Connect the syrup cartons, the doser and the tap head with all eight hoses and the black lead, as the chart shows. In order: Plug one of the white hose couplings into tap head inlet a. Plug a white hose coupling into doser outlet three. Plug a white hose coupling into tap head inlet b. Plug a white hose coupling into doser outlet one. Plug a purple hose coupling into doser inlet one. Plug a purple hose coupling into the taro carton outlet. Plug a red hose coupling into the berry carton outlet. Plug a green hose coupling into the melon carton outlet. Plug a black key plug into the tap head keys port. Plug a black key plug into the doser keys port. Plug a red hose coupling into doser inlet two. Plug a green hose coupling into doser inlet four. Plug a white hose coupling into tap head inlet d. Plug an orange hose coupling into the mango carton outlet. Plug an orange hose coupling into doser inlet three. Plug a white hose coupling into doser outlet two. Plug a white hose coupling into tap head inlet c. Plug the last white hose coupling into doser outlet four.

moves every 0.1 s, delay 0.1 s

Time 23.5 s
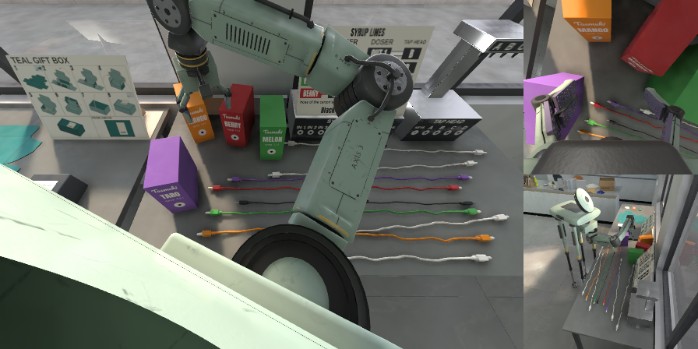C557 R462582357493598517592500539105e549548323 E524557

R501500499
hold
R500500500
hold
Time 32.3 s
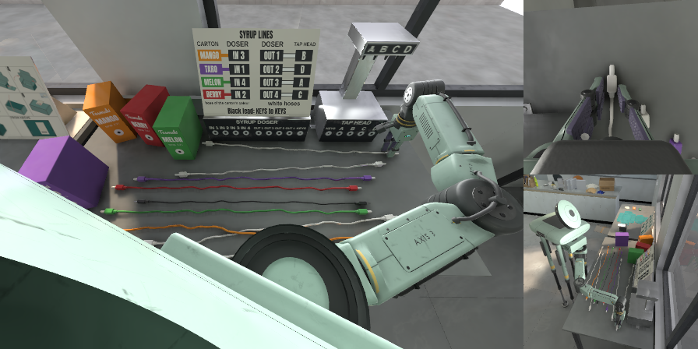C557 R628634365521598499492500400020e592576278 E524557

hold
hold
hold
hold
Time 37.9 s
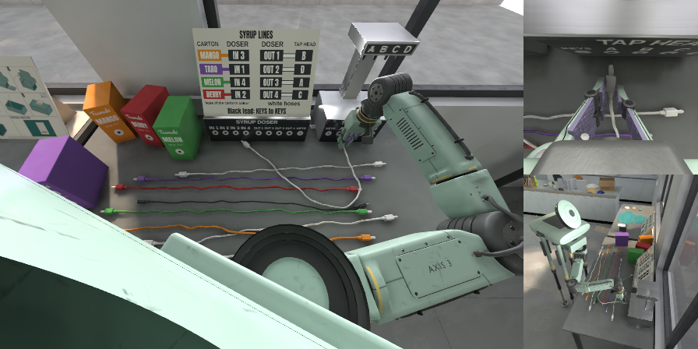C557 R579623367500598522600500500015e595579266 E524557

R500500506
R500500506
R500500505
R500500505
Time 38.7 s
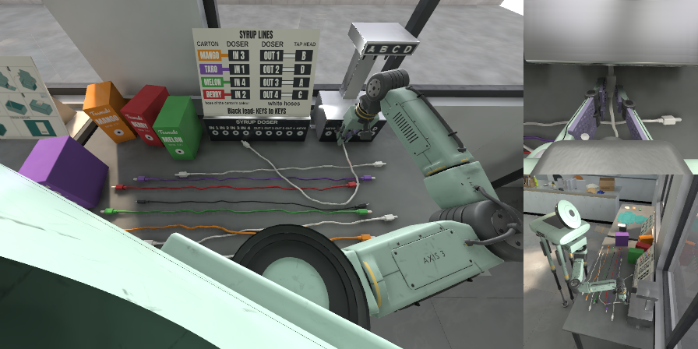C557 R579623372500598522600500500015e594579270 E524557

R500500506
R500500507
R500500508502500499500e499497503
R500500507e499497502
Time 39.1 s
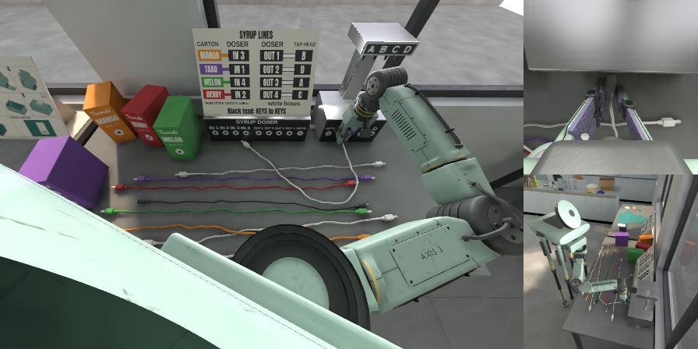C557 R579623374500598521600500500015e593579273 E524557

R499500509502500500500e499500503
R499500510e498501504
R498500511503500500500e499501504
R498500509
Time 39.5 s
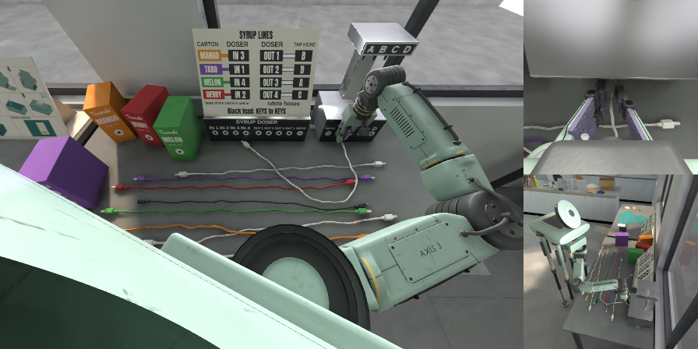C557 R579623375500598521600500500015e593578274 E524557

hold
hold
hold
R500503505502500500500
R501503503
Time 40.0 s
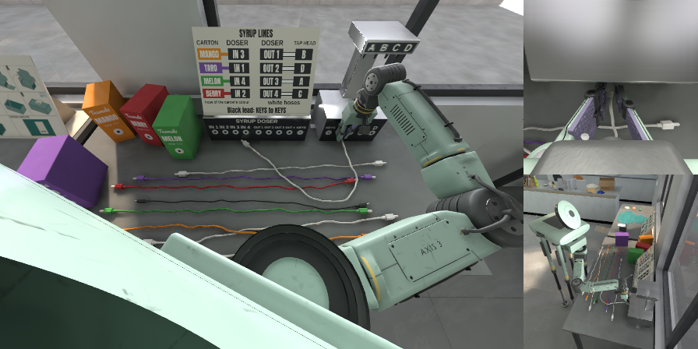C557 R579622376500598521600500500015e593577275 E524557

R501503500501500500500
R500503498
hold
hold
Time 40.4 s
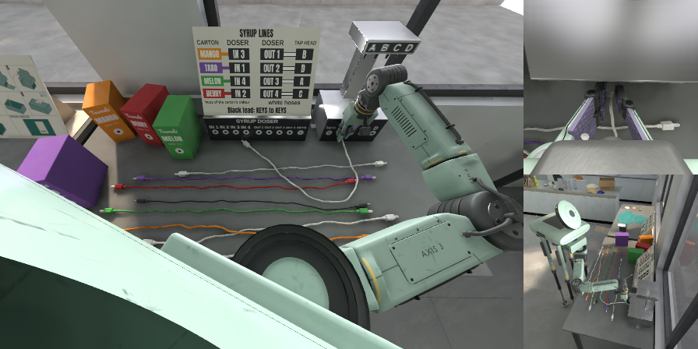C557 R579622375500597523600500500015e593577273 E524557

R500500500500500500500
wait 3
R500500499500500500510
hold
hold
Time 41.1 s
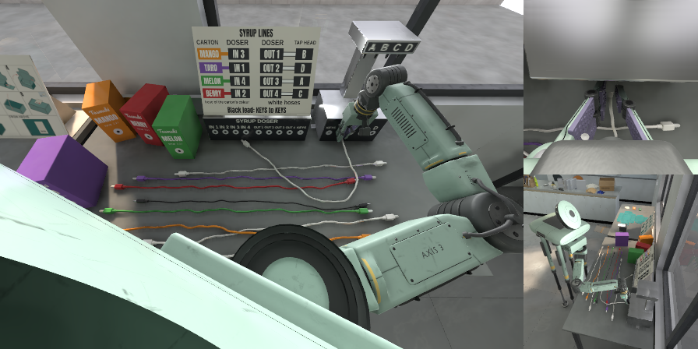C557 R579622375500597523600500500016e593577273 E524557

hold
hold
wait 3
R500498501499500500500
hold
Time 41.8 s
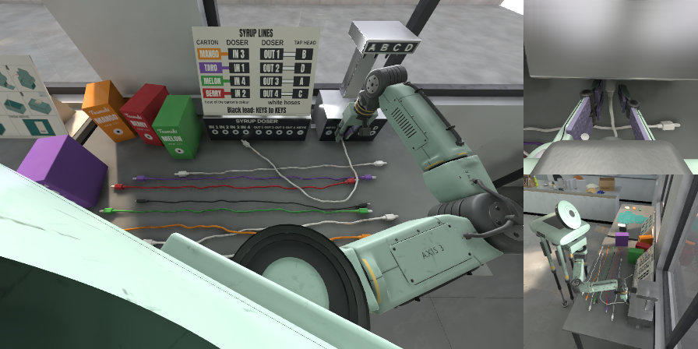C557 R579622375500597523600500500025e593578273 E524557

hold
R500500500
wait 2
R500495496
R501490491
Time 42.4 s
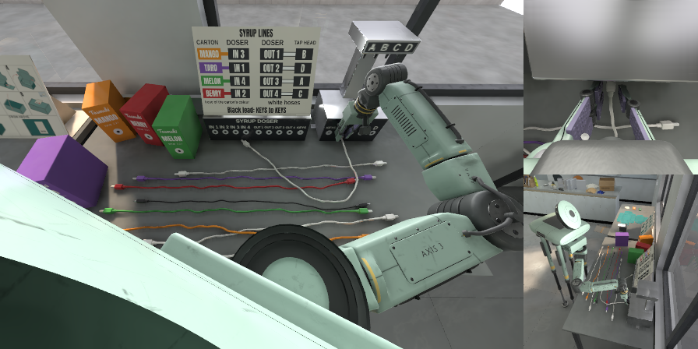C557 R579621374500598522600500500025e593577273 E524557

R501486483
R499484476
R498487474500498500500
R495493477499496500500e504497479
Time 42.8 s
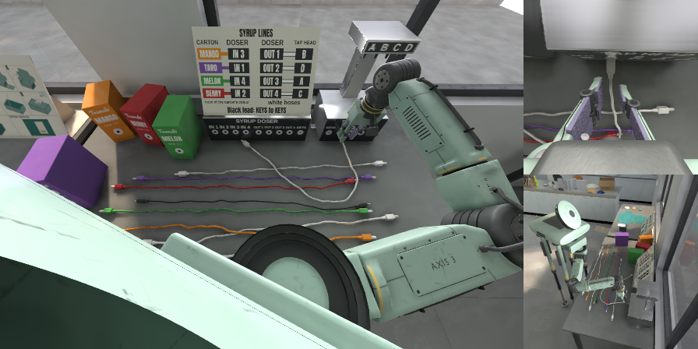C557 R579615366500597522600499501025e595575267 E524557

R482498481499493500500e503498486
R467499484500489499500e501500493
R453501489500486499500e499500504
R445502494500485499500e498498512
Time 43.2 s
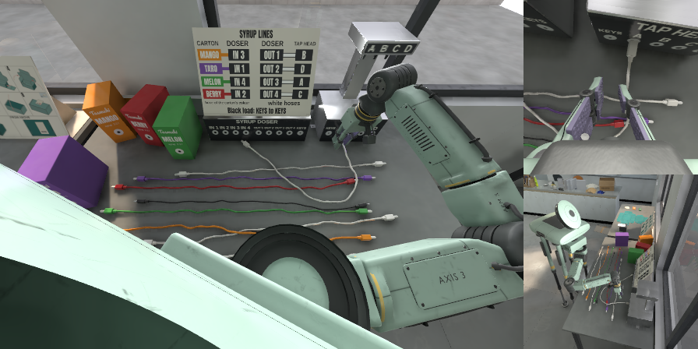C557 R568615358499597522599498514025e596575261 E524557

R439502498500485499500
R436503500500484499500
R436504502500484499500e492498533
R437504504500484499500e489495537
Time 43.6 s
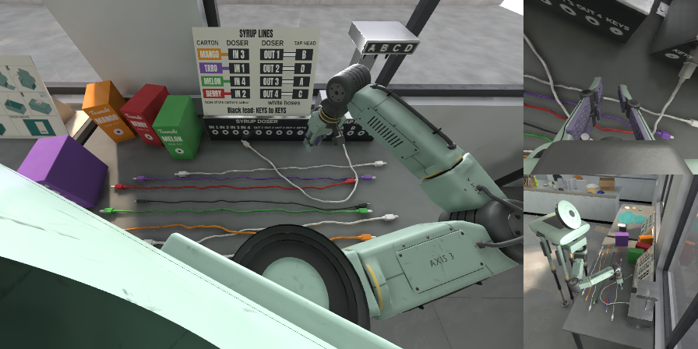C557 R541616358496597522593496537025e594575269 E524557

R438504506500485499500
R438505507501485499500
R439506510501485499500e478500545
R441508513501486500500e475498544
